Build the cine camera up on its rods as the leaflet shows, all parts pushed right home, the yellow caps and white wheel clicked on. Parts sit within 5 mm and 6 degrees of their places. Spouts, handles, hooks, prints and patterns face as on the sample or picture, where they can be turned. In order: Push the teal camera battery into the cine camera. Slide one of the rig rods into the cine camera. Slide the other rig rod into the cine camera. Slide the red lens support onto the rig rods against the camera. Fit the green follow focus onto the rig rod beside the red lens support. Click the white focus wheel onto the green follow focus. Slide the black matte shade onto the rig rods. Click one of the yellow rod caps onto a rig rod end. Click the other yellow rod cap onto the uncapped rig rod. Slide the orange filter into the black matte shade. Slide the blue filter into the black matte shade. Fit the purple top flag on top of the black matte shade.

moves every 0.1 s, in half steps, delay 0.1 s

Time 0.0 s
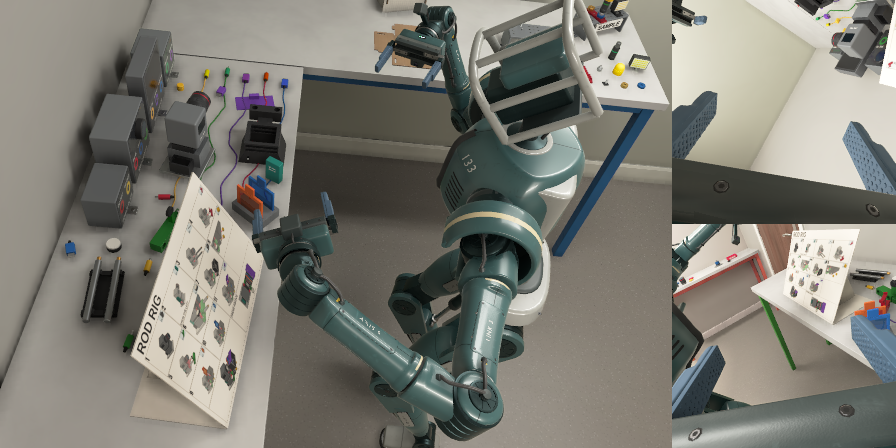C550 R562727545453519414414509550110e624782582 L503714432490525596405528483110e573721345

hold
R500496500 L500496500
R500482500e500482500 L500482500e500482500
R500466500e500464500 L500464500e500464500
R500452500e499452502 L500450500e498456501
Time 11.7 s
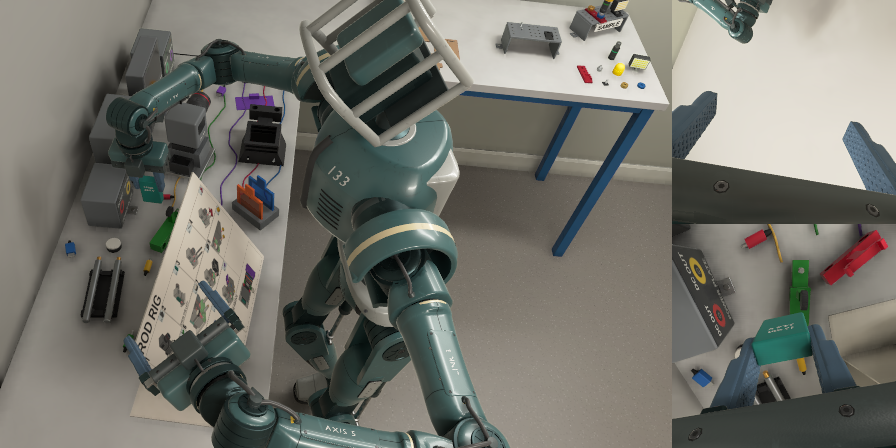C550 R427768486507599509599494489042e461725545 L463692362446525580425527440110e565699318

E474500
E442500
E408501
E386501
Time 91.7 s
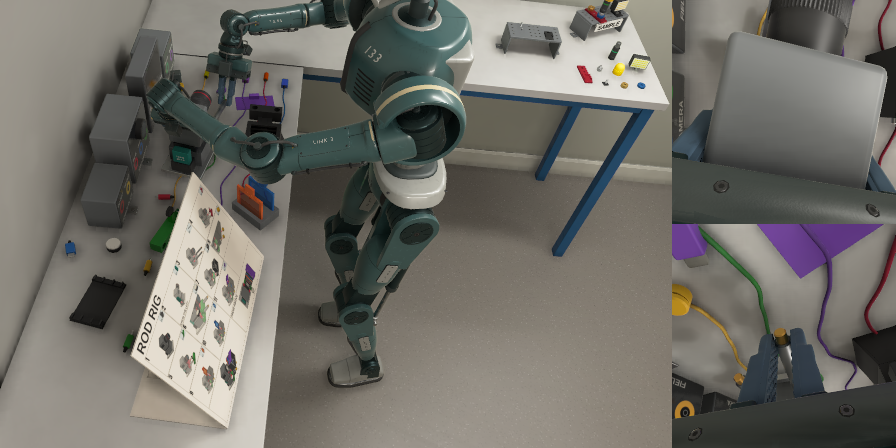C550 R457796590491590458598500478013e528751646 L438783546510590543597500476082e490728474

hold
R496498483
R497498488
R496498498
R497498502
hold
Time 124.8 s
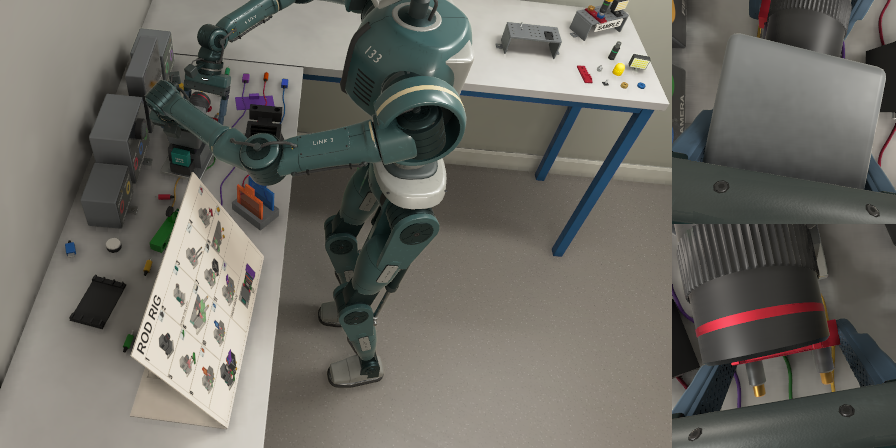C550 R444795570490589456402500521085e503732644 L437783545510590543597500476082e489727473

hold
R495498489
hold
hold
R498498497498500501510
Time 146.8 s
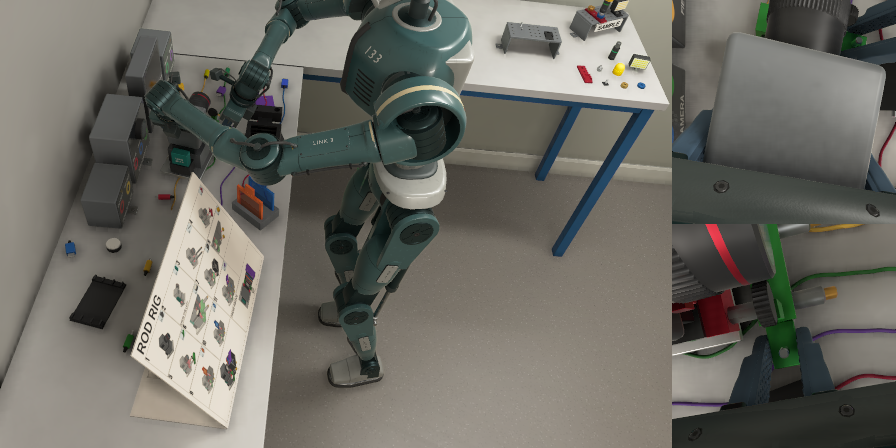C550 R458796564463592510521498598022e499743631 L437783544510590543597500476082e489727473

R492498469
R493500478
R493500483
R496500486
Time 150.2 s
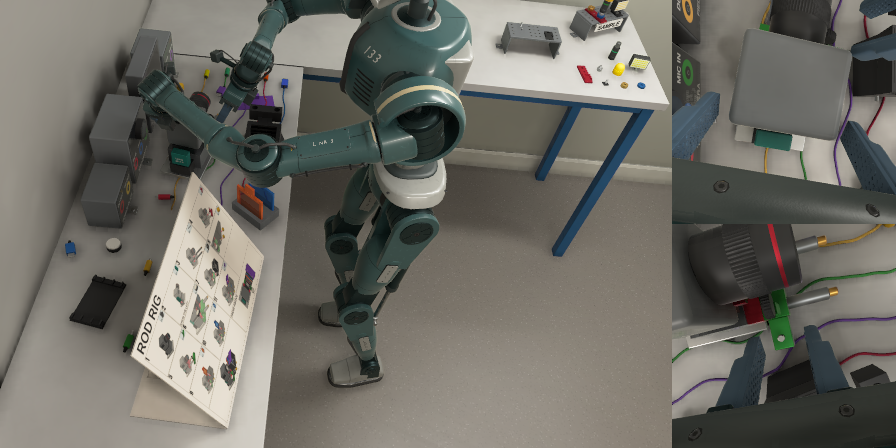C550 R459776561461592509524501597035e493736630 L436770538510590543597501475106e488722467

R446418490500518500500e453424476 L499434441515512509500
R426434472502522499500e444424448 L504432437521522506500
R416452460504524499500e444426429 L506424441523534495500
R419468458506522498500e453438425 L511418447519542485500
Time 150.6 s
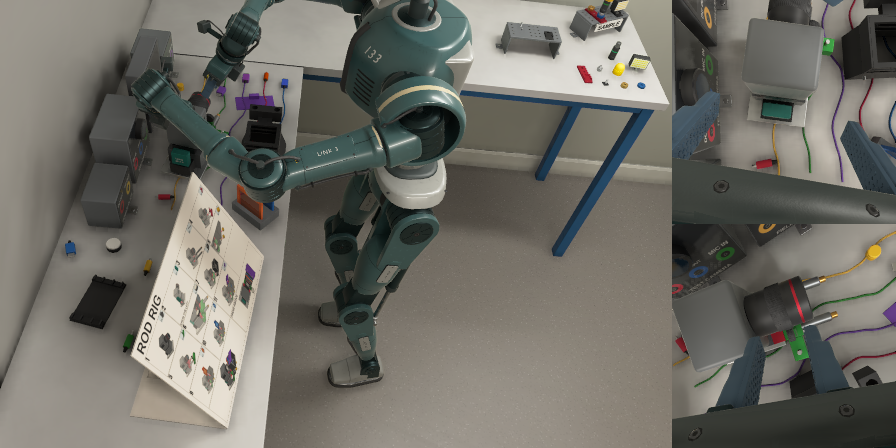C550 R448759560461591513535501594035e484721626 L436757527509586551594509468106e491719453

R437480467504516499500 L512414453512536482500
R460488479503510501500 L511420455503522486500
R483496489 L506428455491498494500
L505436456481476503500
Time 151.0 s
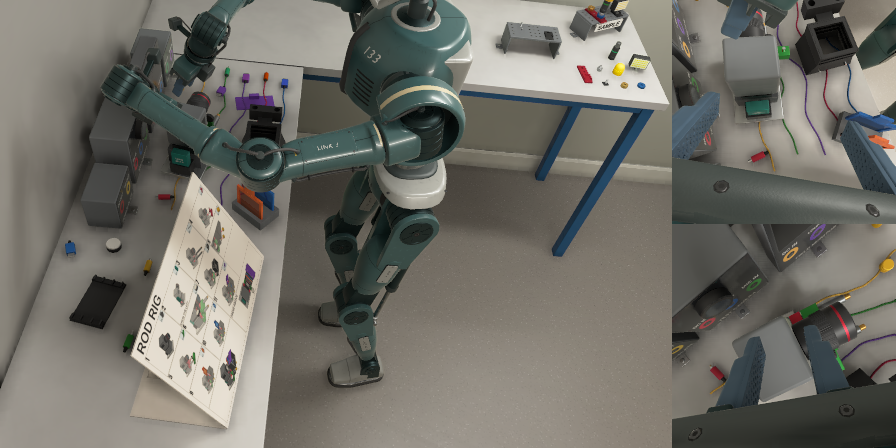C550 R434754553464591522547498588035e476712612 L438737515530579553585503448106e489709454

R500500500500500500500 L501450458476464507500
L500460464476462507500
L500470474482470505500
L501482483489482502500
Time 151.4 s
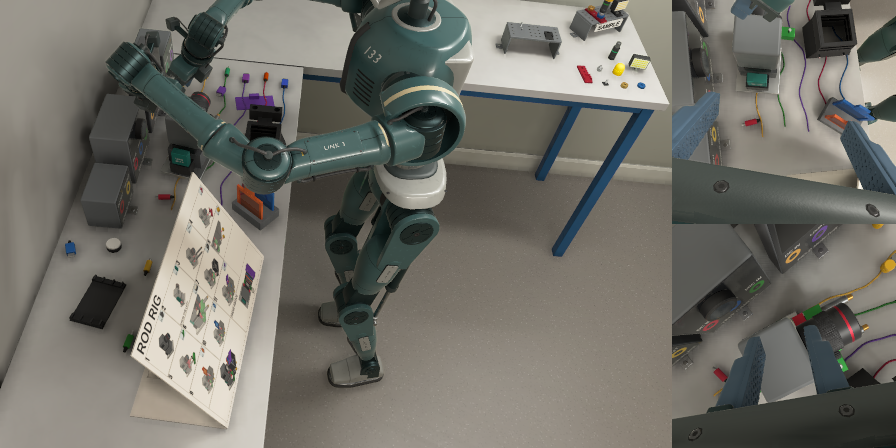C550 R434753553464591522547497588035e476712612 L438728507516587546595500467106e491703446

L500492493496492501500
L499498498497496499500
hold
hold
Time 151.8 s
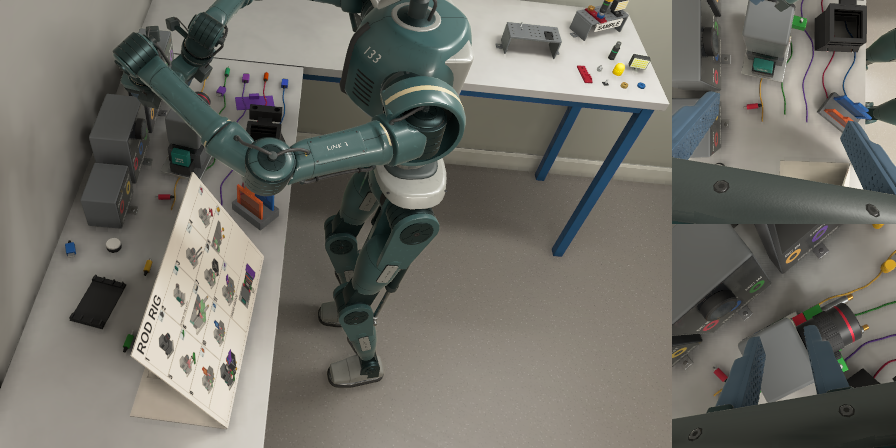C550 R434754553464591522547497588035e476712612 L438725505511590543597500476106e492701443

hold
hold
hold
R502500499
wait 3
B502502505
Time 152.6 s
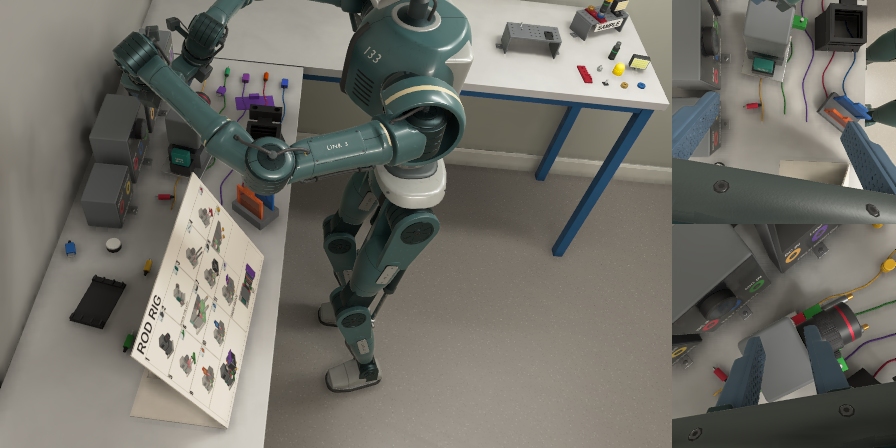C550 R435754553464591522547497588035e476712612 L438725505511590543597500476106e492701444

B509508517
B518517534
B527525550
B532531562
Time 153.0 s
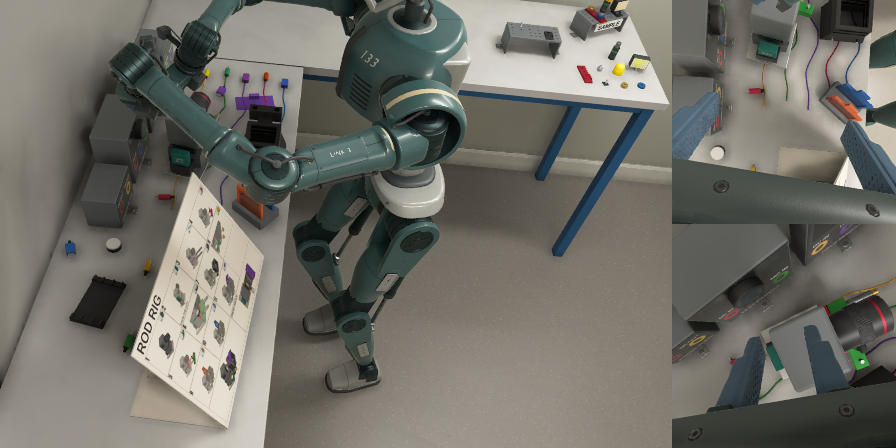C550 R430753539462591519541498591035e470712604 L436725492508590543598500483106e494701437

B535534568
B535534568
B532531563
B526525552
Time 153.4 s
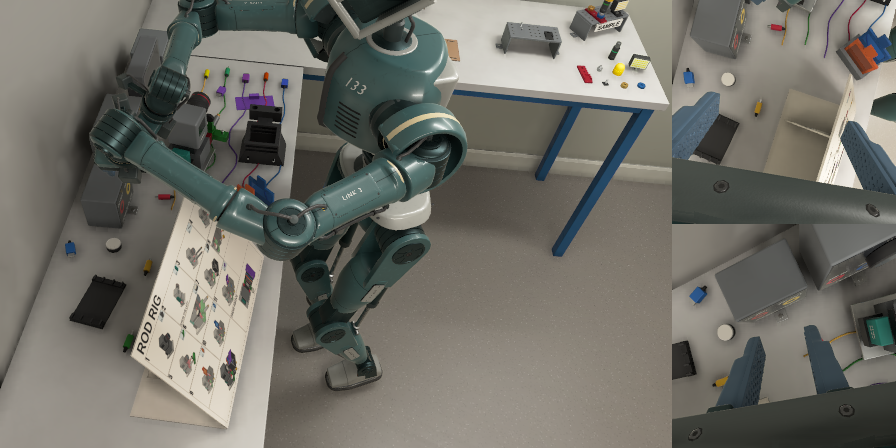C550 R419754496460591512523497597035e446712569 L435725451499590544600500502106e501701409

B518518537
B510509519
hold
hold
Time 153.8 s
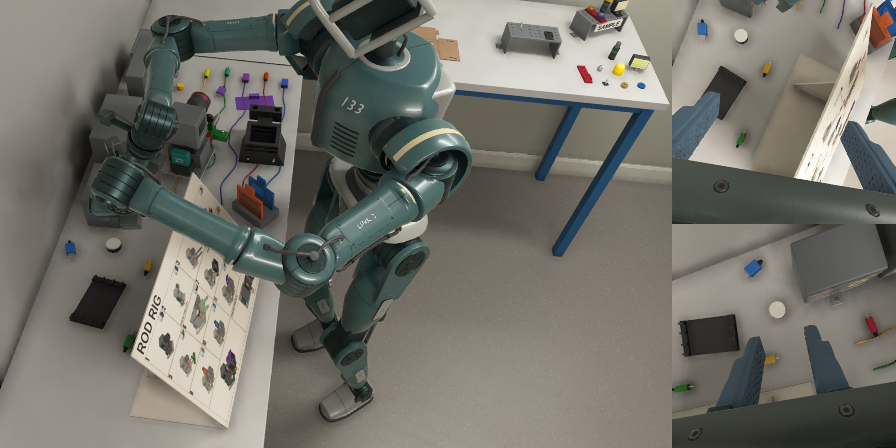C550 R417754474459591508514497599035e436712545 L437726431495590544599500511106e509701392

hold
hold
hold
hold
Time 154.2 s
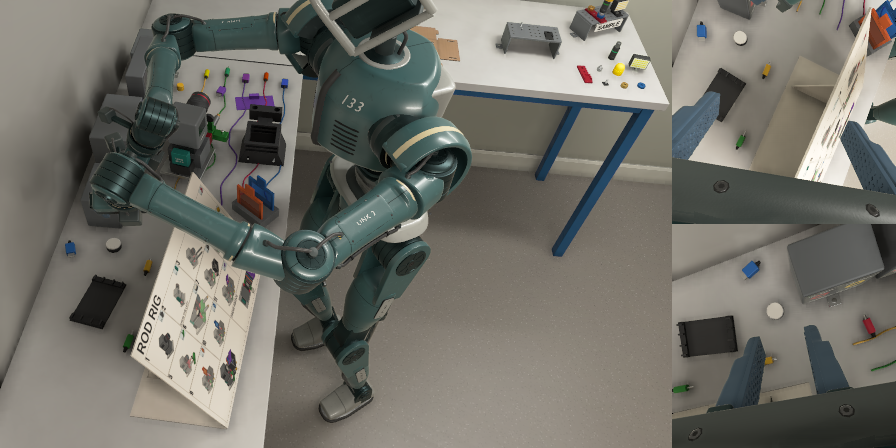C550 R417753475459591508514497599035e436712546 L437725432495590544599500511106e509701393

hold
R497512497500502502518
R492526494502504501500
R485550487503508503500
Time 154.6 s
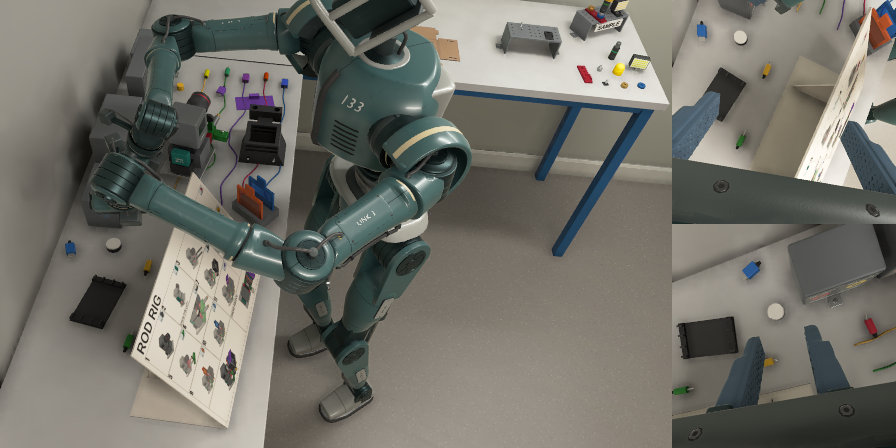C550 R417756475458590509515497599045e436713545 L437725432495590544599500511106e509701393

R479570482503512505500
R477586481503512503500
R477586483500510502500
R481574488498506499500
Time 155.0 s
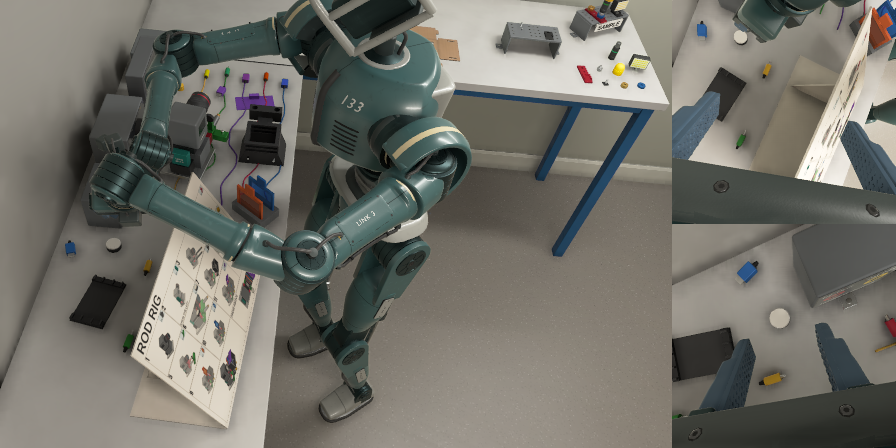C550 R412772471457589514523495597053e438720539 L437725432495590544599500511106e509701393

R486558493495502497500
R491538496494500499500
R496524499496500499500
R498510499
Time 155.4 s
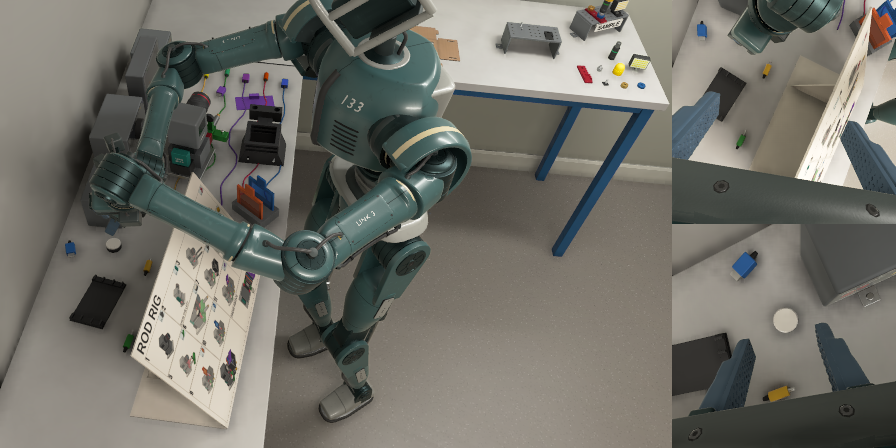C550 R410781470458590512524498597053e439724538 L437725432495590544599500511106e509701393

hold
hold
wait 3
R500500502
hold
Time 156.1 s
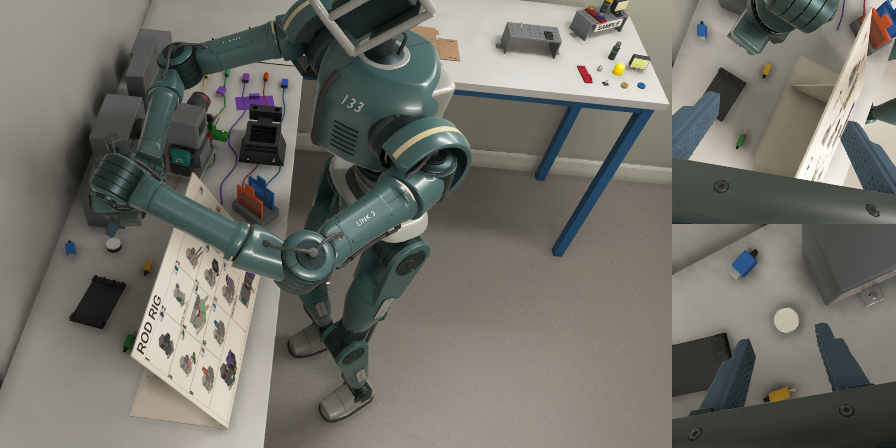C550 R410782470459590512524498597053e439724538 L437725432495590544599500511106e509701393

R500500502
hold
hold
R498508500
R496520501
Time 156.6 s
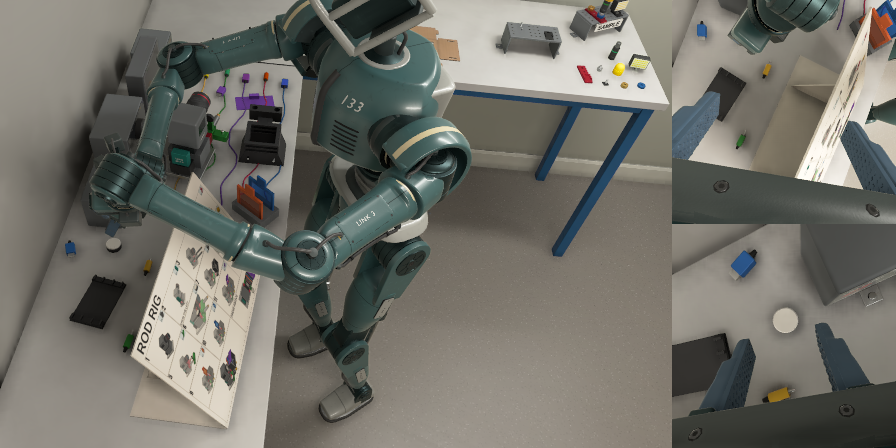C550 R410782470459590512524498597053e439724538 L437725432495590544599500511106e509701393

R494536501
R492550502
R490558500
R486562501
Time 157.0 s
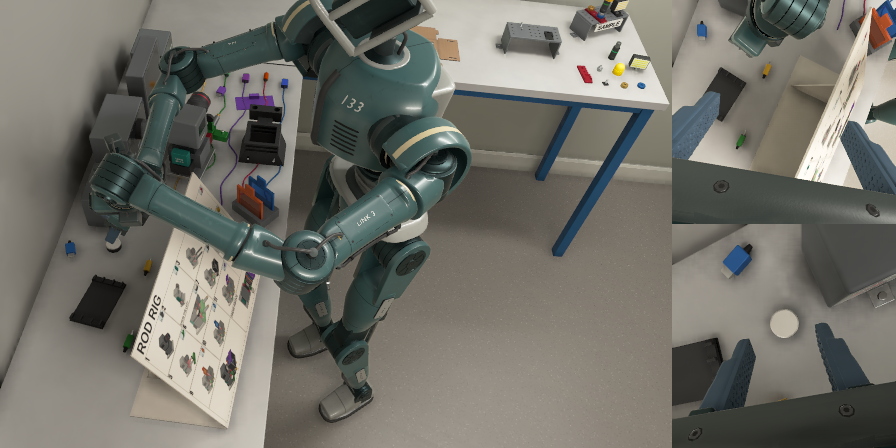C550 R408790471459590512524498597053e440727538 L437725432495590544599500511106e509701393

R484556502498500500500
R484550504
R486534503
R493520504
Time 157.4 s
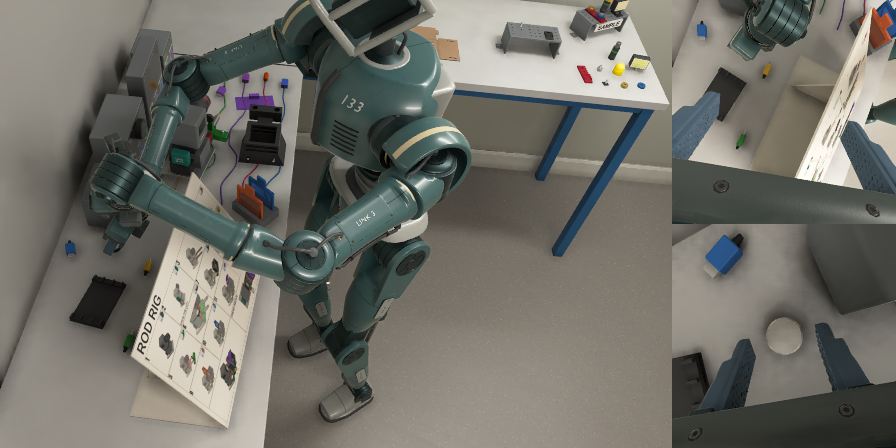C550 R405801471459590512524499597053e442732537 L437725432495590544599500511106e509701393

R496508501
hold
hold
R500498500500500500467
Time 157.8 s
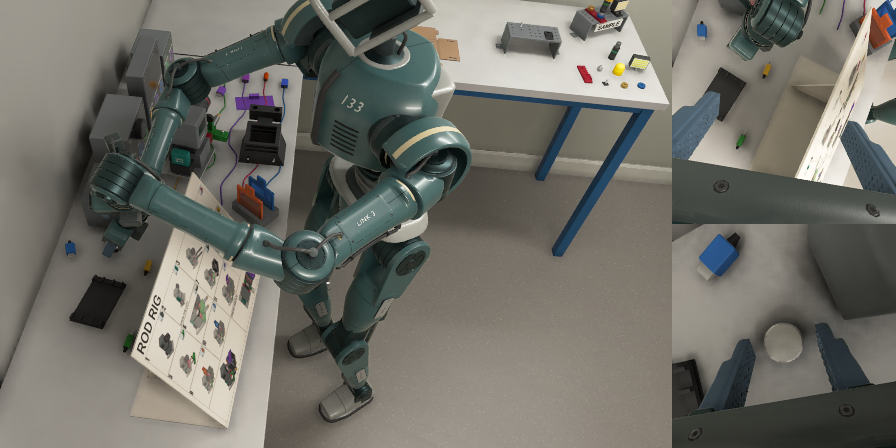C550 R405803472459590511524499597053e443733536 L437725432495590544599500511106e509701393

hold
R500500500
hold
hold
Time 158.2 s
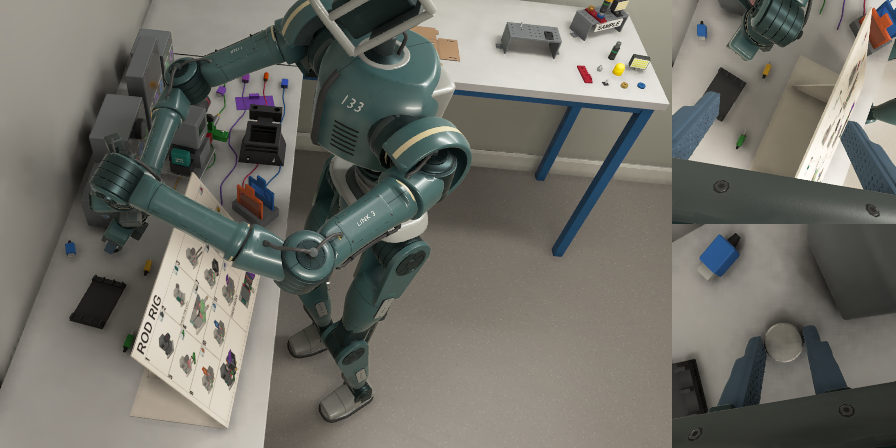C550 R405803472459590511524499597032e443733536 L437725432495590544599500511106e509701393

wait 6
R500502498
hold
hold
R500502500
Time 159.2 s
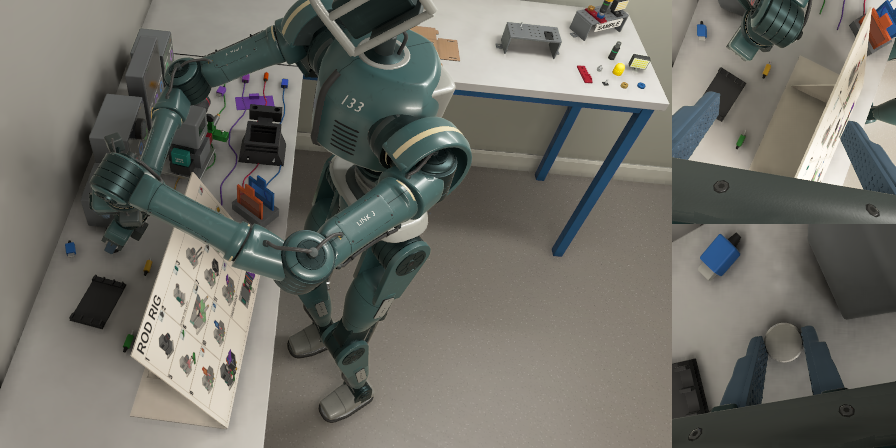C550 R405803471459590511524499597031e443733536 L437725432495590544599500511106e509701393

hold
R500496500
R500490500
R502472500500498500500
R505454497
R511432493500494500500
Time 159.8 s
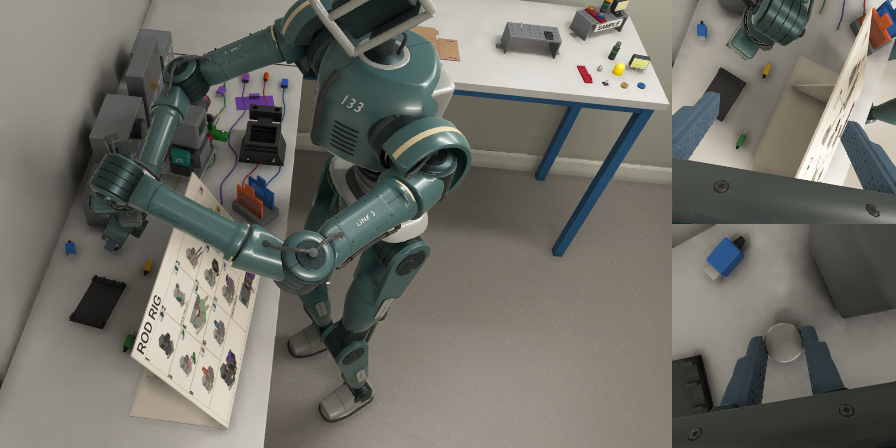C550 R405799471458590511523499597031e442732537 L437725432495590544599500511106e509701393

R516416490500492500500
R521402487500490498500
R525394486500488498500
R525392486500486500500
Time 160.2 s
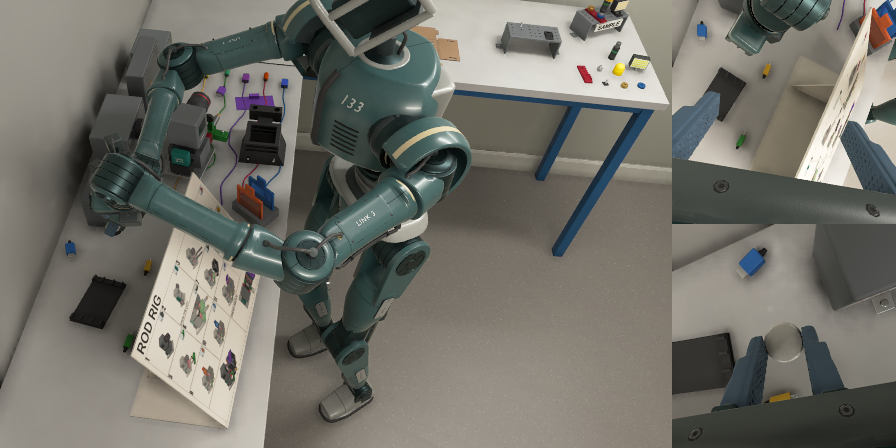C550 R409778468458591507516499599031e439723539 L437725432495590544599500511106e509701393

R525396486500486500500
R521404487500488498500
R518418488501490498500e494456491
R514442490e496464493
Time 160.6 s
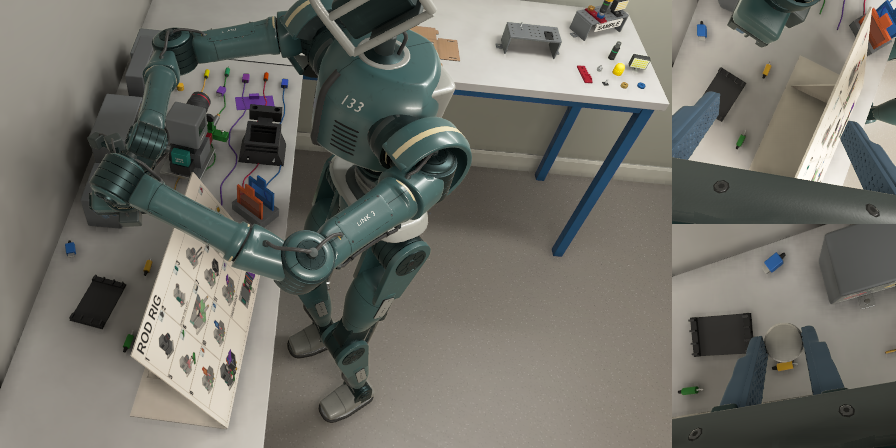C550 R413760466458591504508500600031e437716539 L437725432495590544599500511106e509701393

R509464494500496500500
R505484497
hold
R500500500
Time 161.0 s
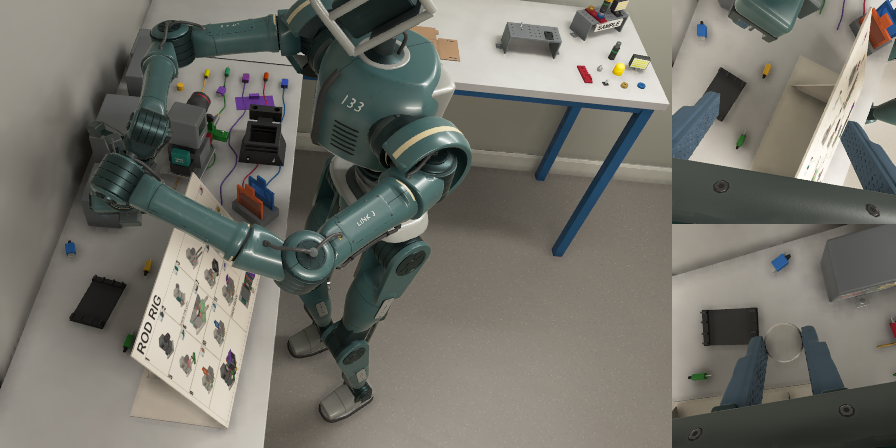C550 R415753465459591503506499600031e436711538 L437725432495590544599500511106e509701393

hold
B499499499
B496496492
B490491479
B482485464
B475479451
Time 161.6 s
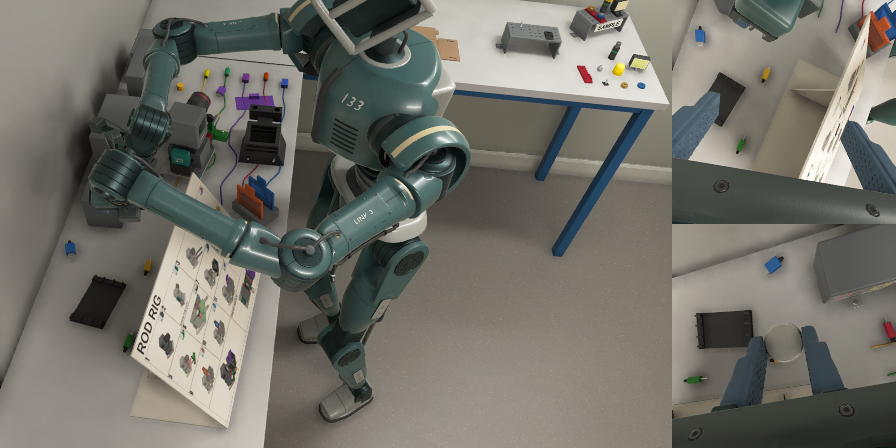C550 R415753470459591505508499600031e438711543 L436726437497590544600500508106e507701396

B469475439
B465472431
B462470426
B461469424
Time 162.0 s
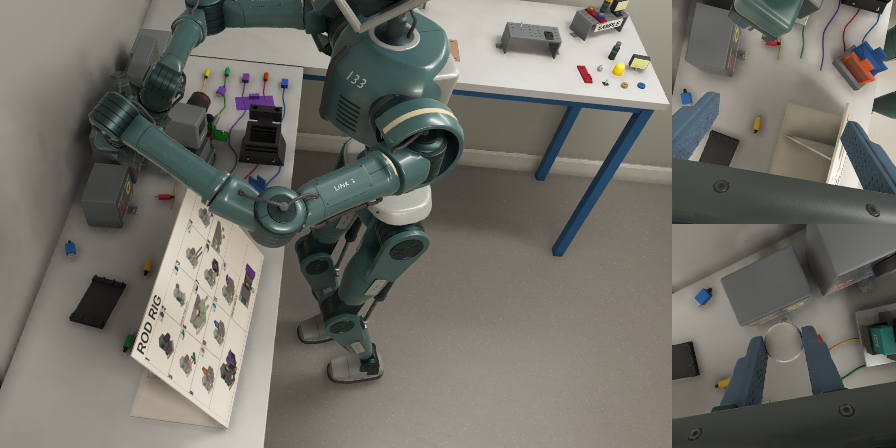C550 R419753513460591512527499596031e459711585 L433726477505590544599500489106e494701427

B462470426
B465473432
B470476440
B476480451
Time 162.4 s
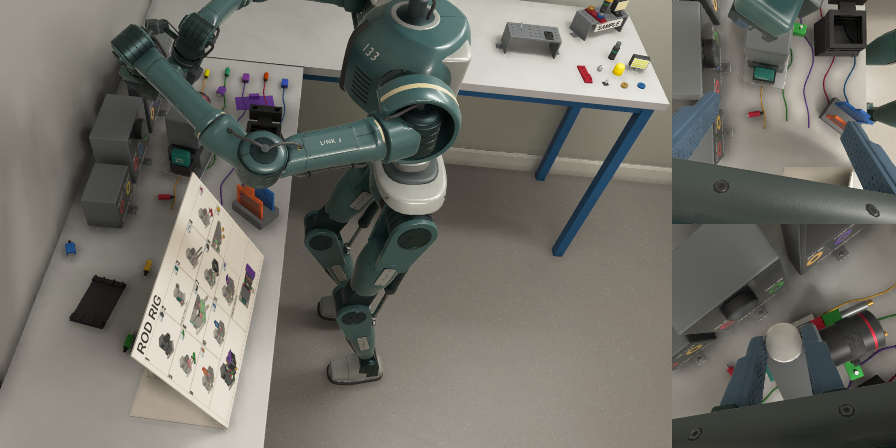C550 R431753553463591519544500590031e480711612 L438725515513590542596500471106e489701450

B483486465
B490492480
hold
hold
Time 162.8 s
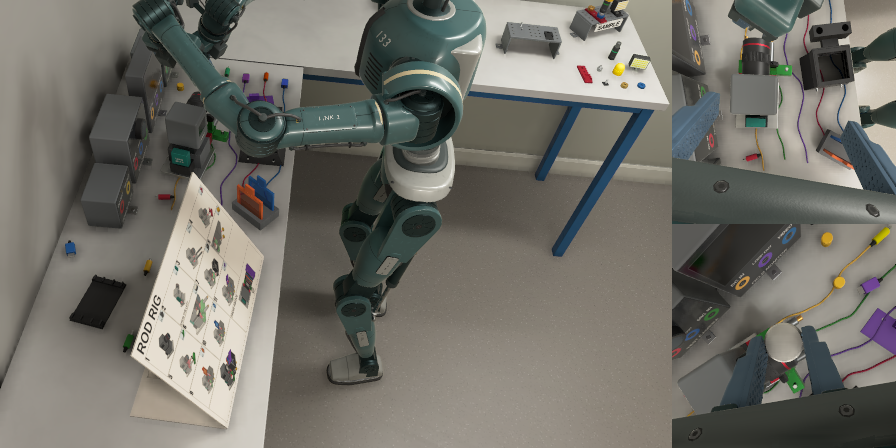C550 R442753576465591523554500584031e496711628 L445725537518590540592500460106e487701466

hold
hold
hold
hold
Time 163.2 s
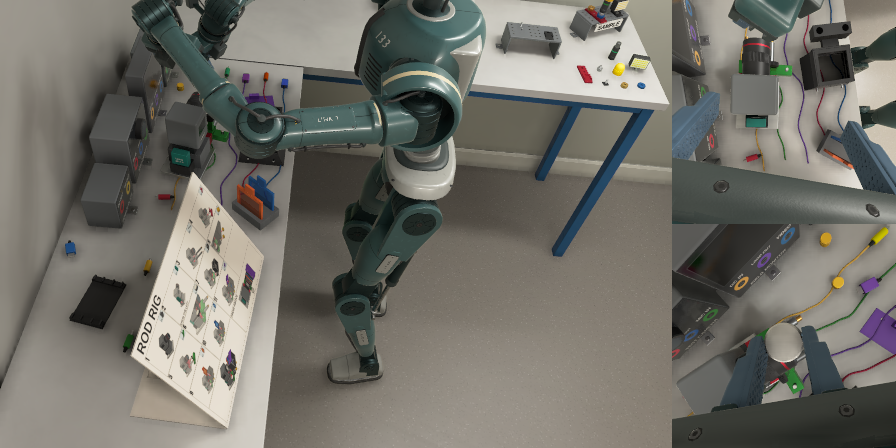C550 R441753575466591523554499584031e496711628 L444725536518590540592500460106e487701466

hold
E501500
E516501
E544505
E579509
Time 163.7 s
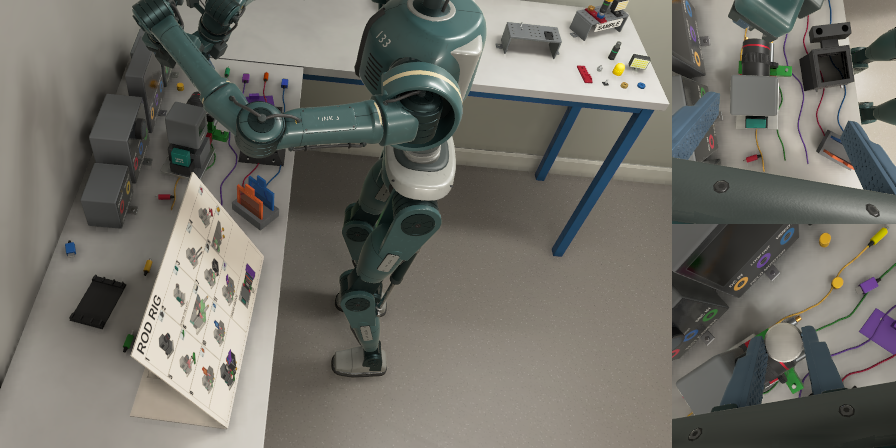C550 R441753575466591523554499584031e496711628 L444725536518590540592500460106e487701466

E608512
E624514
E621513
E599511
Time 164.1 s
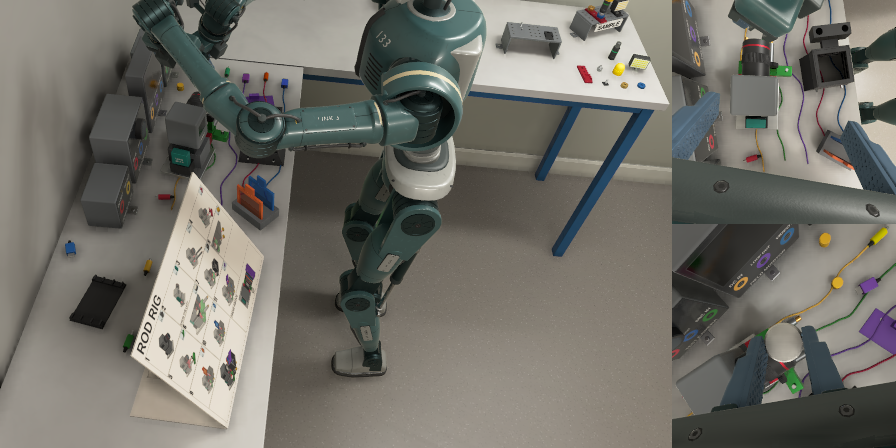C550 R441753575466591523554499584031e496711628 L444725536518590540592500460106e487701466

E564507
hold
hold
hold
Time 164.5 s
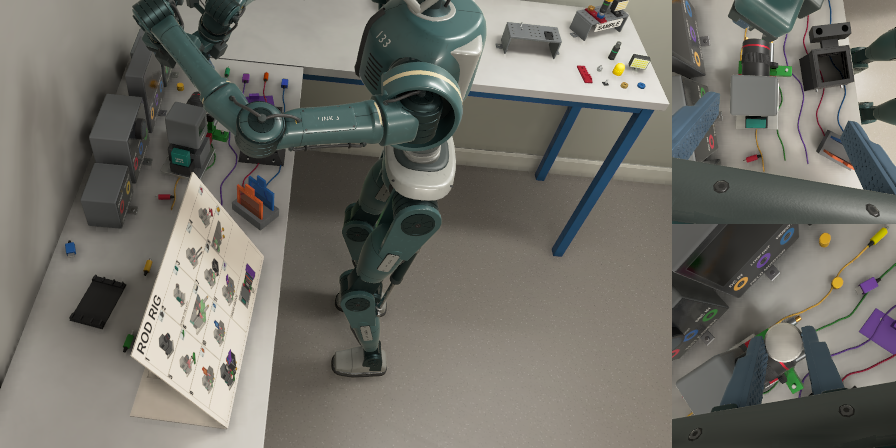C550 R441753575466591523554499584031e496711628 L444725536518590540592500460106e487701466

hold
hold
hold
R512510494496500500500 L496512500500498500500
R526522486492502500500 L494530500500496500500
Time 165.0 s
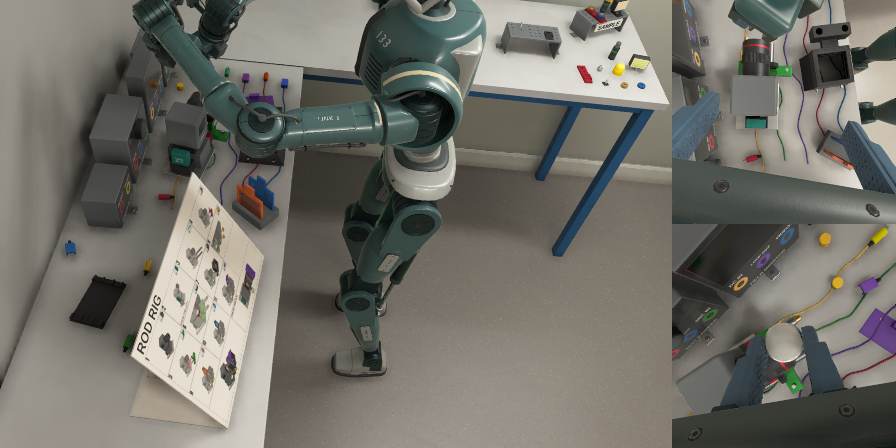C550 R442753575465591523554499584031e496711628 L444726536518590540592500460106e487701466

R546540474484504498500 L488556498500492500500
R564554464478504496500 L482580498500490500500
R576570458478498496500 L476602498500486500500
R572578456482492498500 L474614498500484500500
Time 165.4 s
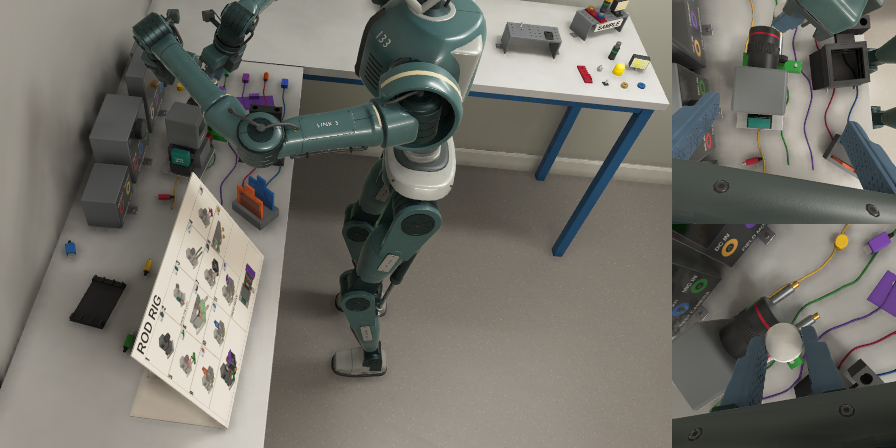C550 R452762569467594512556509582031e498717631 L441739536515590541594500466106e488706465

R550578460494480500500 L474610496500484500500
R522572466508468504500 L476594498500486500500
R498560476520460506500 L484568500500490500500
R484550484526460508500 L490542500
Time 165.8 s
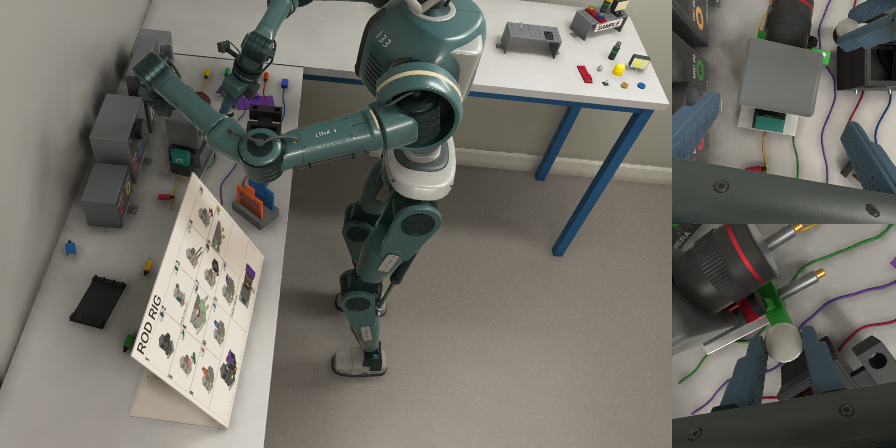C550 R461779561464593506537508592031e501727630 L436761535511590543597499476106e489718465

R482534490522468508500 L496518500500498502500
R488520494514480506500 L498506500
R494508498506490504500
L500500500
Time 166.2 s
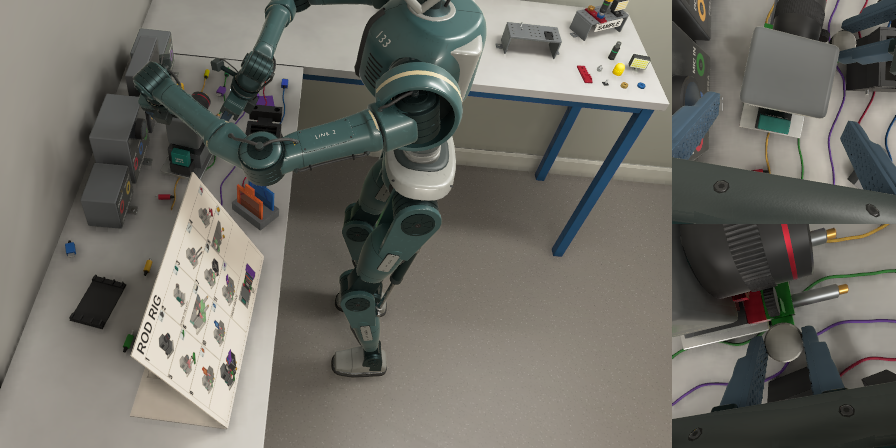C550 R458784559459591510522499598031e499727626 L435764535510590543597500477106e489719465

hold
hold
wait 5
L500508504
L502518508
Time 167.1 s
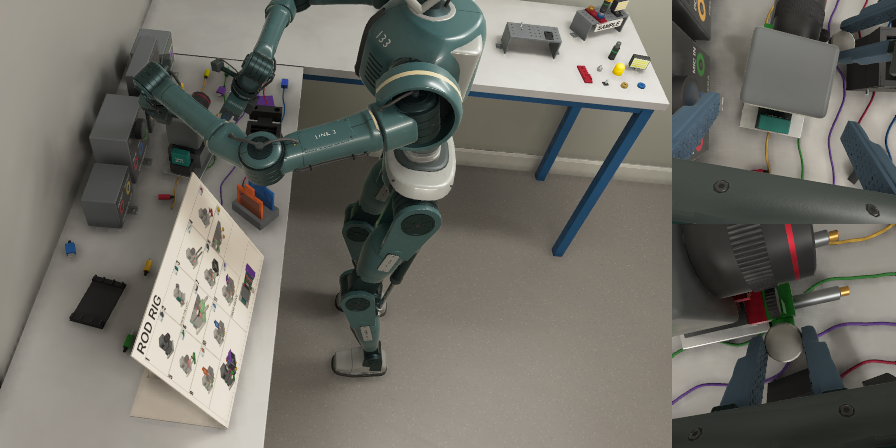C550 R458785559458590510521499598031e499727626 L435764535510590543597500477106e489719465

L504532516
L504542522
L504552526
L506556528
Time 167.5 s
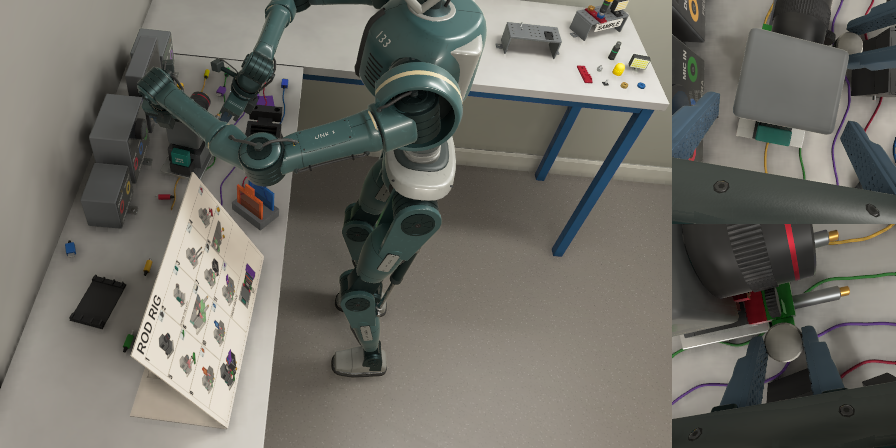C550 R458785559458590510521499598031e499727626 L436771539510590543597500477106e489722468

L506552526
L506546522
L504530516500500500500
L502518508
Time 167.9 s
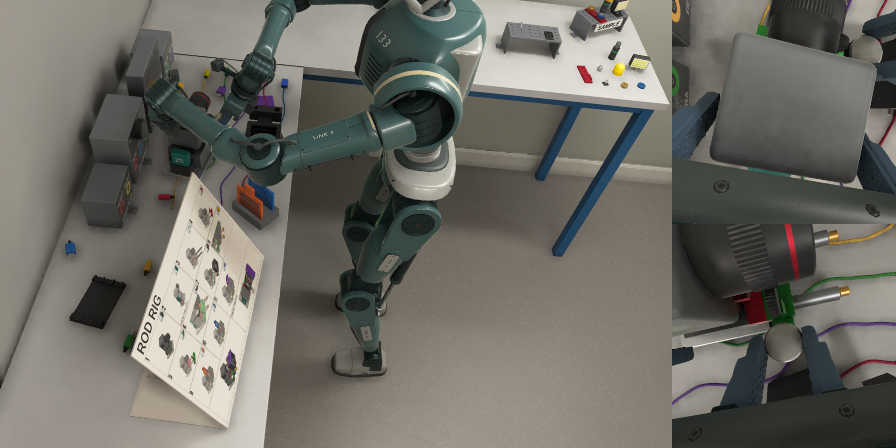C550 R458785559458590510521499598031e499727626 L437781544510590543597500477106e490726472

hold
hold
hold
L500500500500500500463
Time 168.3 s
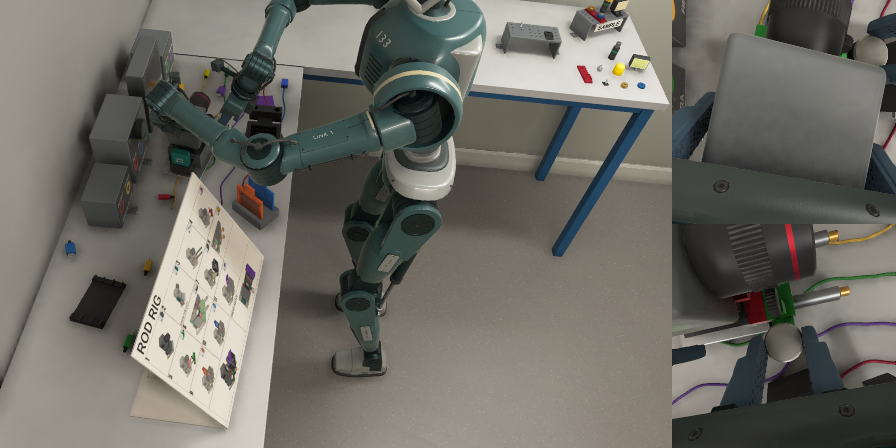C550 R458785559458590510521499598031e499727626 L438783545510590543597500477106e490727473

hold
hold
hold
hold
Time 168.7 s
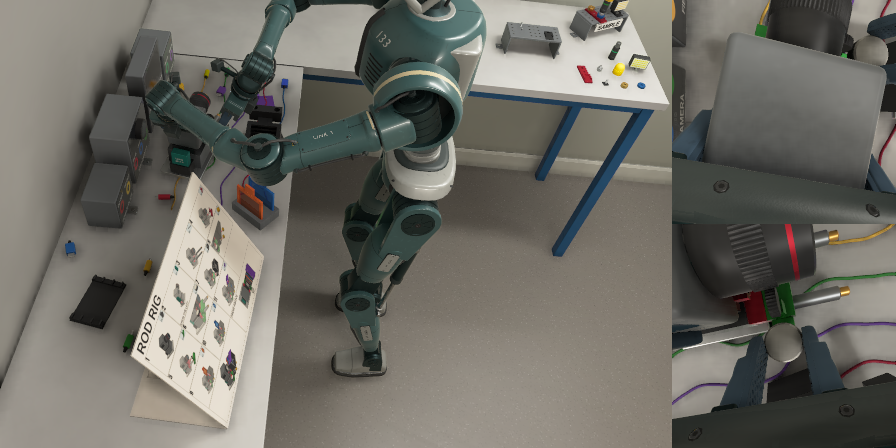C550 R458785559458590510521499598031e499727626 L437783545510590543597500477081e490727473

hold
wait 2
R500508500 L500502500
R500516498 L500504500
R500524498 L500506500
